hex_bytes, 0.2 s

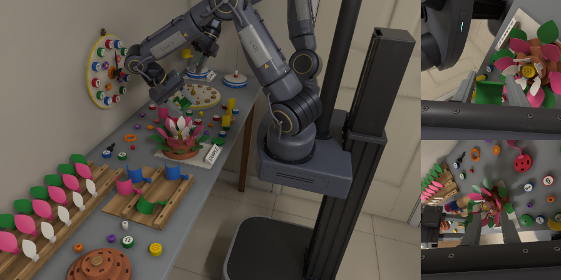R -38 426 1167, -35 84 -42, 54 55 64, 30. L -61 491 995, 63 75 20, -75 65 -10, 47. Base. Camera 680, 2 53 85, 100 -4 0

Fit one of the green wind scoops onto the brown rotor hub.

800800800800800800BB271D75887E8976EA6C3A90800800800
